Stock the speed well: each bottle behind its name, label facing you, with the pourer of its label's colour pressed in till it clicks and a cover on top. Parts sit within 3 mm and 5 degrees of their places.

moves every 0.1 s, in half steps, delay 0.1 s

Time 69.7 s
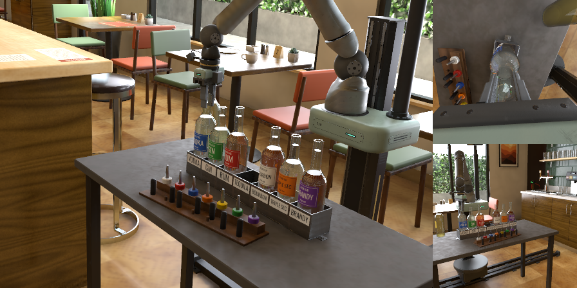C518 R504620717500600500559500581027e570503739

R500498502
hold
hold
R502506500500500500525
R502508500500500500531
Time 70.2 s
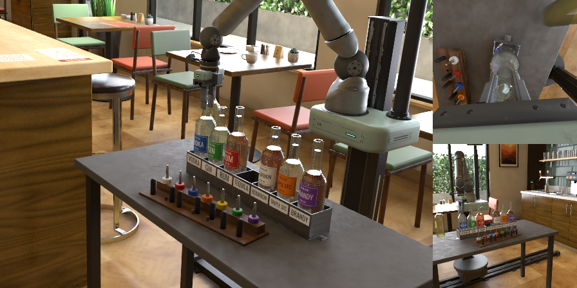C518 R504621717500600500559500581027e569504739

hold
hold
hold
R498498502
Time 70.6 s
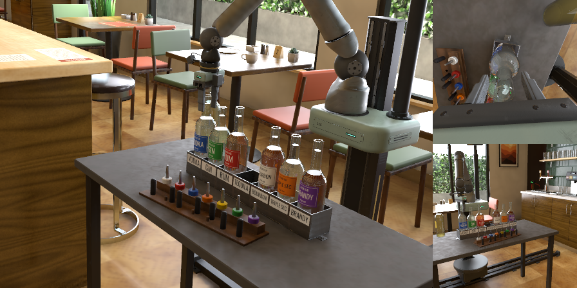C518 R504622717500600500559500581058e569504739

R489494509
R478488518500502500500
R464478536500508500500
R455470551500514500496
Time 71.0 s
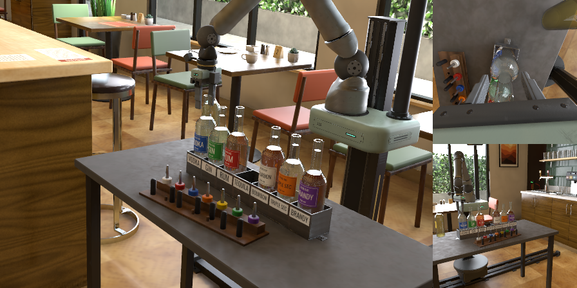C518 R500620720500600500560500580058e568504740

R472474553500524500500
R493482547500532500500
R507486544500536500500
R513490543500536500500
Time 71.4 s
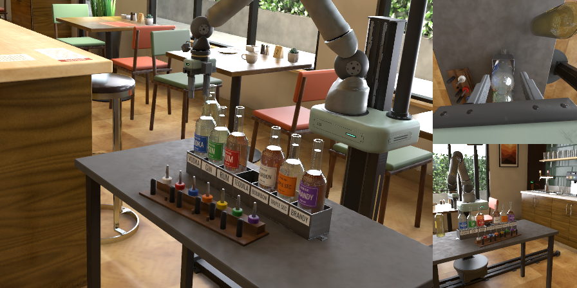C518 R496614731500600500575500566054e568504743

R514490539500536500500
R514490539502536500500
R512490539502536500500
R512490539500536500500
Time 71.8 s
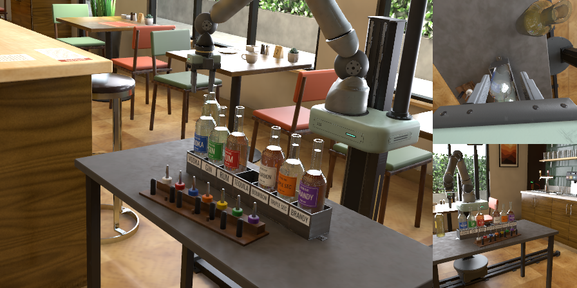C518 R499612740500600500590500543054e572502745

R514490541500536500500
R514490541500534500500
R514490539500534500500
R512490539500536498500
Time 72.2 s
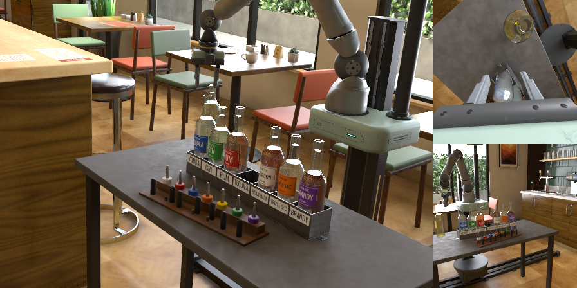C518 R502610749500600500599500516054e576500746

R512490539500536498500
R512490539500536500500
R514490541500536500500
R514490541500536500500
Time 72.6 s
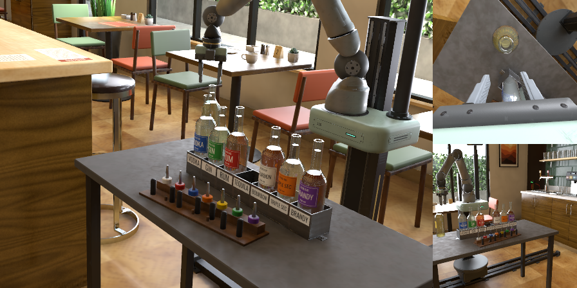C518 R505608758500600500599500488054e578498747

R514490539500536500500
R514490539500536500500
R512490539502536500500
R512492539502534500500
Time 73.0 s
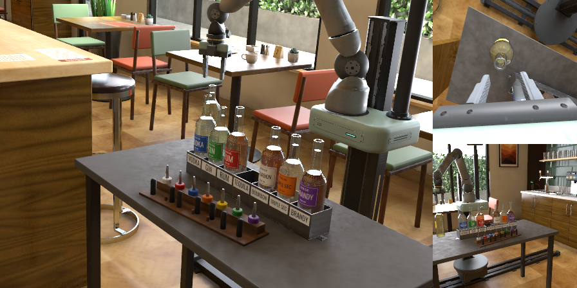C518 R508605767500600500592500460054e581497749

R512492537500532500500
R512492535500532500500
R509492525500524500500
R506494515500514500500
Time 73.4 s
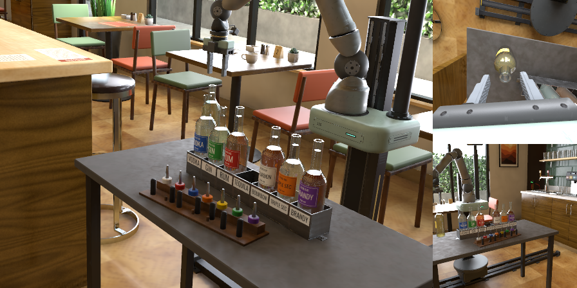C518 R510604775500600500579500439054e582496749

R503498508
hold
hold
R496512496500502500500
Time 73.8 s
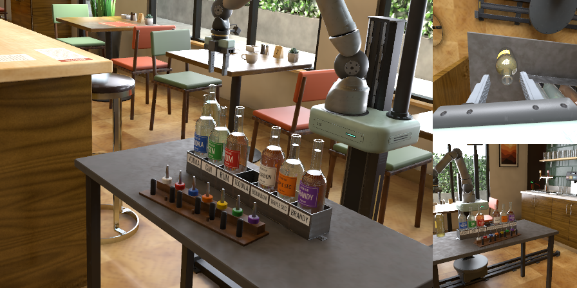C518 R511603776500600500577500436054e583496750

R493526491
R488548483500504500500
R488564479
R486564479500504500500
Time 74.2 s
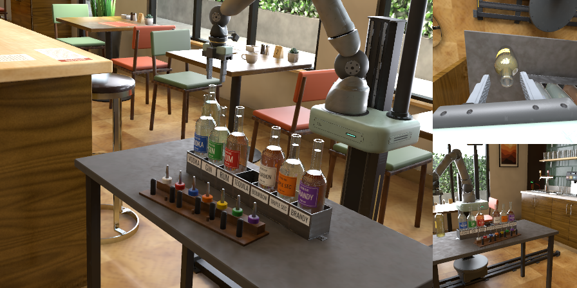C518 R509613773500600500575500434054e577499750

R490558483
R495546488
R497532494500500500500
R498514498
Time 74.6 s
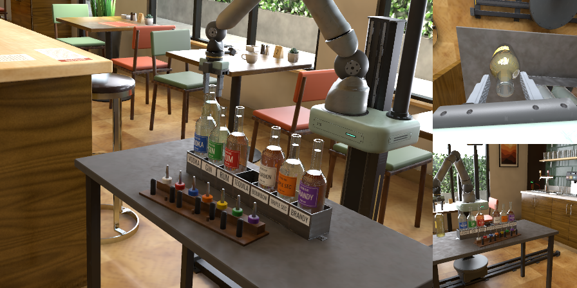C518 R507624770500600500574500433054e570503750

R500504500
hold
R500500502500500500460
R500500500500500500460
R500500500500500500460
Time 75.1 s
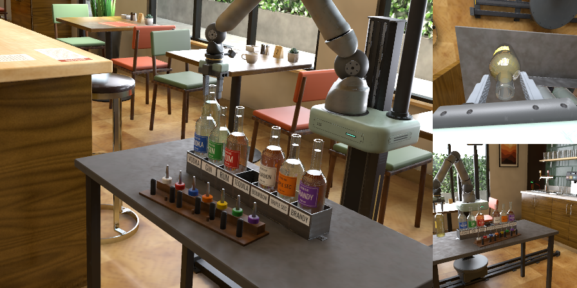C518 R507624770500600500574500433026e570504750

R500498500500500500474
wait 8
R500484500
R500468500
R500440498
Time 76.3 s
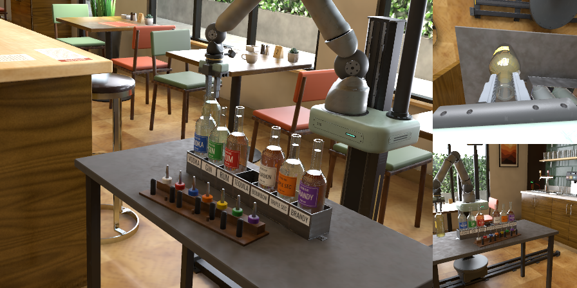C518 R507623770501600500574499433027e571503749

R503412494500496502500
R512400479500486502500
R522406463500478502500
R533426448498472502500
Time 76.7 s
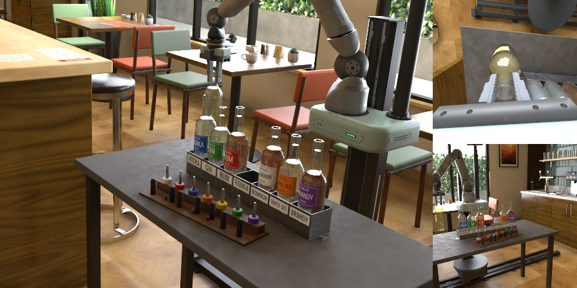C518 R509608768501600500577499437027e580497748

R538448442498466502500
R542468439500464500500
R541480435500464500500
R540488437500462500500
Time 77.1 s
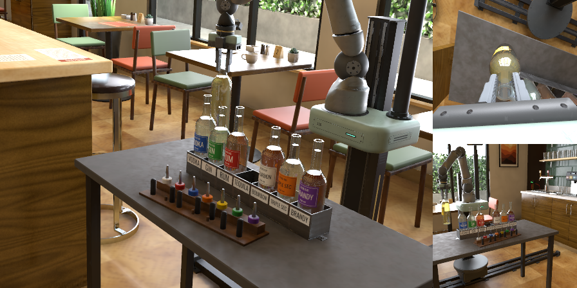C518 R518596754501600500592500461027e596490743

R540490439500462500500
R542492437500464500500
R542492437498464500500
R542492439500464500500
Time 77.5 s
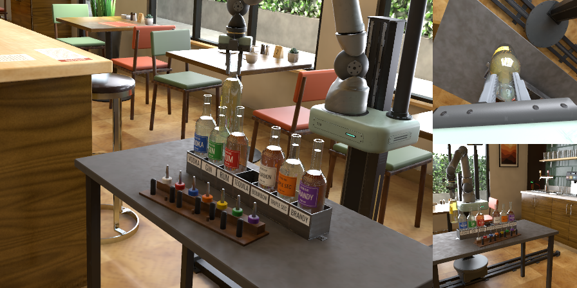C518 R527596740500600500599500489027e604488741

R540494439500464500500
R540494437500464500500
R540492437500464498500
R542492439500464498500
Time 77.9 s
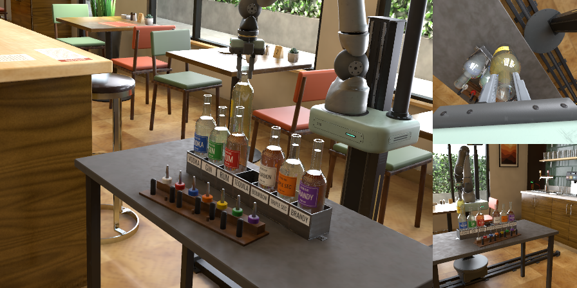C518 R535596728500600500599500514027e609487739

R542494439500464500500
R540492437500464500500
R540492437500464500500
R540492439500464500500
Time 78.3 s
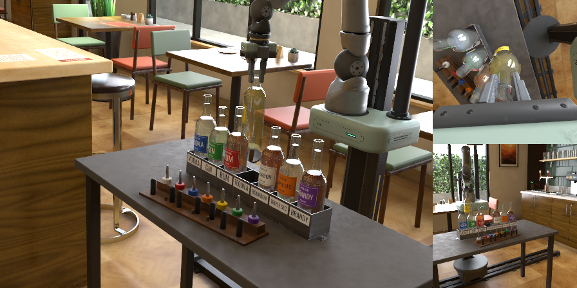C518 R544596714501600500591499541027e614486738

R542494439500464500500
R540494439500464500500
R538492440500464500500
R532492440500464500500
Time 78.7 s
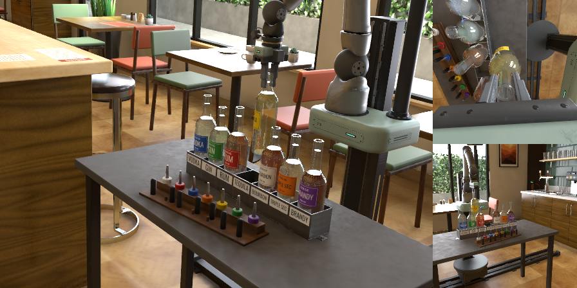C518 R554596698500600500573500568027e618486736

R524494441500464500500
R510494443498464500500
R496492446498464500500
R478492448500464500500
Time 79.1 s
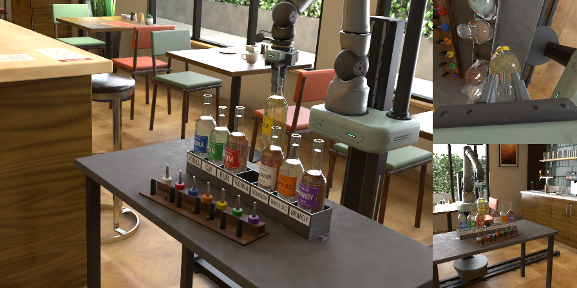C518 R558596687500600500554500584027e616486734

R466494449500464500500
R455494453498464500500
R449494455498466500500
R452494461500470500500
